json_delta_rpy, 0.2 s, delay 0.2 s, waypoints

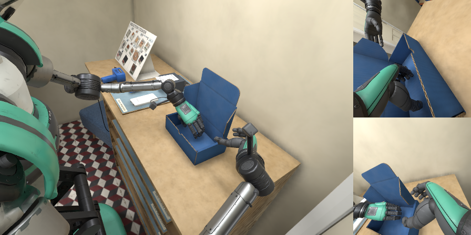R 585 -157 954, 2 90 -44, 100 -2 0, 66, tips 15 7 124, 21 88 125, 4 89 125, -13 88 122, -26 86 110. L 592 38 818, 36 0 -93, -6 100 -3, 70, tips 15 -4 125, 21 -89 126, 4 -90 125, -13 -90 122, -27 -89 109. Base. Camera 179 -435 1366, 45 65 -61, 85 -52 7

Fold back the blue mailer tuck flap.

{"right": {"position": {"x": 30.8, "y": -7.3, "z": 60.0}, "rotation": {"roll": -17.3, "pitch": 0.2, "yaw": 0.2}, "grip": 0.56, "thumb": {"thumb_x": 0.0, "thumb_y": 6.3, "thumb_z": 0.2}, "index": {"index_x": 0.0, "index_y": -7.8, "index_z": 0.0}, "middle": {"middle_x": 0.0, "middle_y": -6.9, "middle_z": 0.0}, "ring": {"ring_x": 0.0, "ring_y": -7.8, "ring_z": 0.0}, "little": {"little_x": -1.1, "little_y": 0.2, "little_z": -1.2}}, "left": {"position": {"x": 0.6, "y": 1.7, "z": -18.4}, "rotation": {"roll": -0.4, "pitch": 1.0, "yaw": 0.9}, "grip": 0.57, "thumb": {"thumb_x": 0.8, "thumb_y": -13.8, "thumb_z": -0.2}, "index": {"index_x": -0.2, "index_y": 7.1, "index_z": 0.0}, "middle": {"middle_x": 0.0, "middle_y": 3.7, "middle_z": 0.0}, "ring": {"ring_x": 0.0, "ring_y": 0.4, "ring_z": 0.0}, "little": {"little_x": -0.9, "little_y": -3.0, "little_z": -1.2}}, "base": {"forward": 0.4, "left": 0.0, "turn_left": 0.0}}
